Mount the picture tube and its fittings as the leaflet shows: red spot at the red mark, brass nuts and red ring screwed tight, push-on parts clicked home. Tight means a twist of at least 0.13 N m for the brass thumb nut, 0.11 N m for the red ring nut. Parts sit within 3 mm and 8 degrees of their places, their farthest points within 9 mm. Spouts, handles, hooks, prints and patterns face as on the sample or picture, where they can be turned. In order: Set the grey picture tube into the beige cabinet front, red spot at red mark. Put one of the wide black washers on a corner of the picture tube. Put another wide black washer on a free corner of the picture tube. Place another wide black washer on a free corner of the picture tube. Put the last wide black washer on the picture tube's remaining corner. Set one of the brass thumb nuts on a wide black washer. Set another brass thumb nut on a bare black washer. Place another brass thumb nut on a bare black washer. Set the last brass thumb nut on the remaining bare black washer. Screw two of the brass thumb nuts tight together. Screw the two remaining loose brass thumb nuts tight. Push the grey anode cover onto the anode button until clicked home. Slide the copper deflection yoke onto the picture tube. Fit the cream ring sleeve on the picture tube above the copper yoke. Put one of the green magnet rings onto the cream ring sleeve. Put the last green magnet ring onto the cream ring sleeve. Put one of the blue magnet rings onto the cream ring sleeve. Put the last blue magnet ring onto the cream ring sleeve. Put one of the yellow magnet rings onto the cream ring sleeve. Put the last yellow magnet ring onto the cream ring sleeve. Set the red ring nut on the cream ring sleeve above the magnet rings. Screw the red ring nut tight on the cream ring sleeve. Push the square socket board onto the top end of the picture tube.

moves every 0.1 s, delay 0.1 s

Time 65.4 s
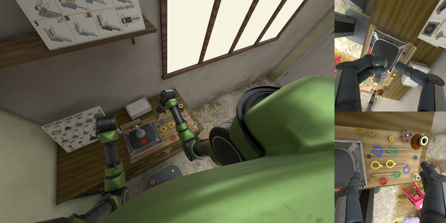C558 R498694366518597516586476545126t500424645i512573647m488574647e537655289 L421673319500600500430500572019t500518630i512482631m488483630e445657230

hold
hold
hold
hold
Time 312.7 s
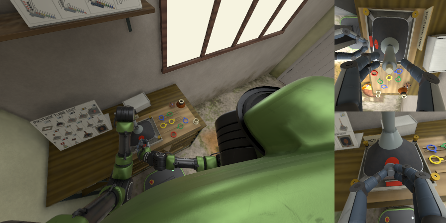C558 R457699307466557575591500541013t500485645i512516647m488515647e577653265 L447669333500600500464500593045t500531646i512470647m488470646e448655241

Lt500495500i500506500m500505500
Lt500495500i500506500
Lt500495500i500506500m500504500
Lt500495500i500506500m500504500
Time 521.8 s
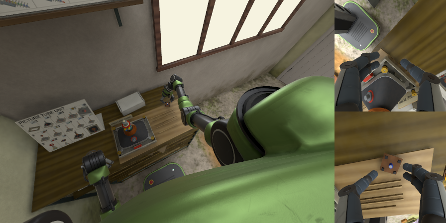C558 R504705403500600499593500536055t500463645i512535646m488536647e536636326 L407688276500600500409500541046t500531645i512469647m488469646e460653193

hold
hold
Rt500501500i500499500m500498500
Rt500510500i500490500m500490500
Rt500512500i500489500m500488500
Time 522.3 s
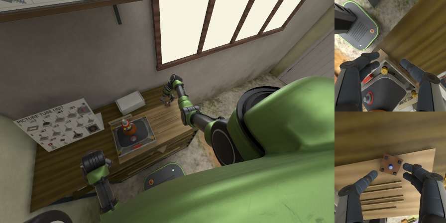C558 R504705403500600499593500536054t500464645i512535646m488535647e536636326 L407688276500600500409500541046t500531645i512469647m488469646e460653193

Rt500512500i500489500m500488500
Rt500512500i500489500m500487500
Rt500510500i500489500m500489500
Rt500503499i500498500m500497499
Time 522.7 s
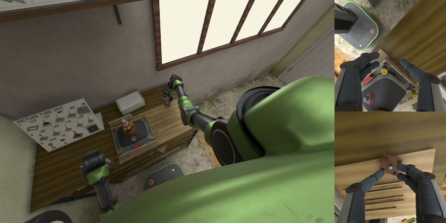C558 R504705403500600499593500536021t500481645i512519646m488518647e536636326 L407688276501600500409500541046t500531645i512469647m488469646e460653193

Rt500501500i500499500m500498499
Rt500501500i500499500m500498500
Rt500505499i500496499m500495499
Rt500509497i500493498m500493498
Rt500501500i500497500m500499500
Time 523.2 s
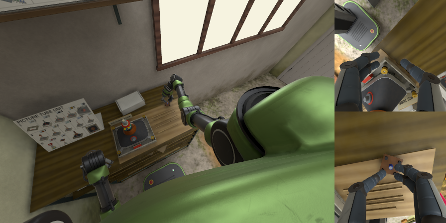C558 R504705403500600499593500536013t500485644i512516646m488514646e536636326 L407688276501600500409500541046t500531645i512469647m488469646e460653193

Rt500501500i500499500m500499500
Rt500496502i500502501m500503501
Rt500499500i500500501m500500501
Rt500498501i500500501m500502501
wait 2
R500506498
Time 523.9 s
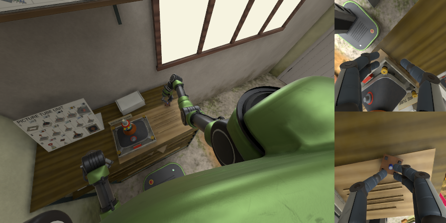C558 R504705403500600499593500536013t500484645i512514647m488514647e536636326 L407688276501600500409500541046t500531645i512469647m488469646e460653193

R499512497501500501500
R499517497
R499518498
R500515499
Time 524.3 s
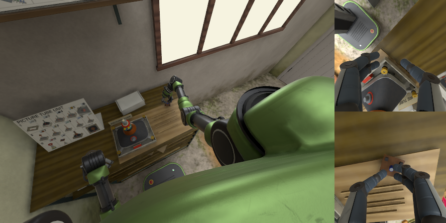C558 R503710403499600500593500536013t500484645i512514647m488514647e536636326 L407688276501600500409500541046t500531645i512469647m488469646e460653193

R500511499
R500507499
Ri500501500
hold
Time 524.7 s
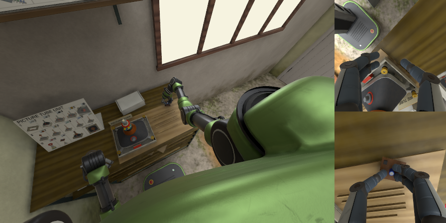C558 R503712403499600500593500536012t500484645i512513646m488514646e536636327 L407688276501600500409500541046t500531645i512469647m488469646e460653193

hold
Ri500503501
hold
Rt500500501
hold
Ri500504501
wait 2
R501501498t500504500i500498501m500496500
R501499498t500505500i500496500m500495500
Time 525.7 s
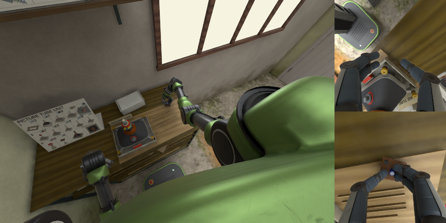C558 R503712404499600500593501536012t500485646i512514646m488515647e535635327 L407688276501600500409500541046t500531645i512469647m488469646e460653194

Rt500505500i500495500m500495500
Rt500506500i500494500m500495500
Rt500505500i500495500m500495500
Rt500501500i500497500m500494500
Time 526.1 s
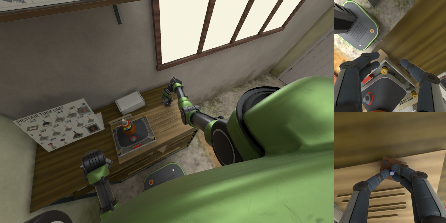C558 R503712403499600500593501536003t500490646i512510647m488510647e536636327 L407688276501600500409500541046t500531645i512469647m488469646e460653193

Rt500504498i500497498m500497498
Rt500507496i500495497m500495497
R500497499t500508496
R500491499i500495498m500495498
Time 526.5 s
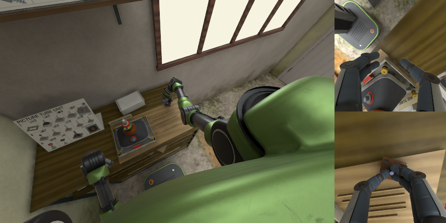C558 R503712403499600500593501536001t500491646i512509647m488509647e536636327 L407688276500600500409500541046t500531645i512469647m488469646e460653193

R500483499
R499477497
R493475490500499500500
R483477478500496500500
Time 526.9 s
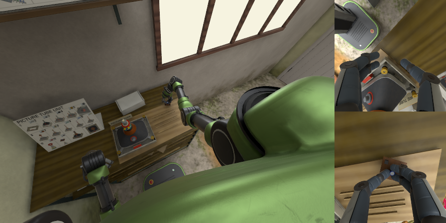C558 R503708403499600500593500536000t500492645i512509646m488509647e536637325 L407688276500600500409500541046t500531645i512469647m488469646e460653193

R473482466500494500500
R467487460500492500500
R469491461500492500500
R475494469500493500500
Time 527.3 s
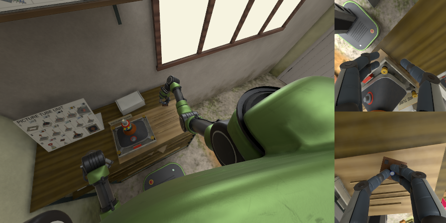C558 R495702393499600500591500542000t500492645i512509646m488509647e533643315 L407688276500600500409500541046t500531645i512469647m488469646e460653193

R484496479
hold
hold
R499499498
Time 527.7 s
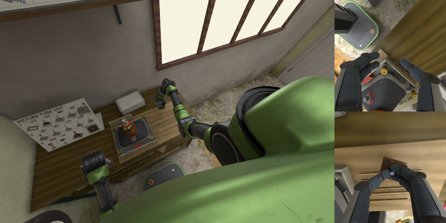C558 R490701387500600501589500546000t500492645i512509646m488509647e532645312 L407688276501600500409500541046t500531645i512469647m488469646e460653193

hold
hold
R500498499 L500498499
R500493499e499493502 L500493499e500494501
R500485499e499485502 L500486499e500486501
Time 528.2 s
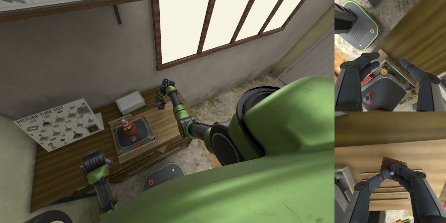C558 R489700386499600500589500546000t500492645i512509646m488509647e532645312 L407688276501600500409500541046t500531645i512469647m488469646e460652193

R501476500e499477502 L501477499e500478501
R501469499e499473502 L501470499e499474501
R501466499e499471501 L501466499e499473502
R500467499e499471501 L500467499e499472502
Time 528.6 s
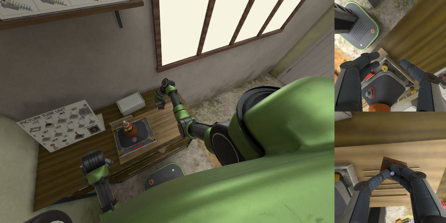C558 R489700387499600500589500546000t500492645i512509646m488509647e532645312 L407687276501600500409500541046t500531645i512469647m488469646e460653193

R500468499e499471501 L500468499e499472502
R500470499e499471501 L500470499e500472501
R500471499e499471501 L500471499e500472501
R501472499e499471501 L500472499e500472501
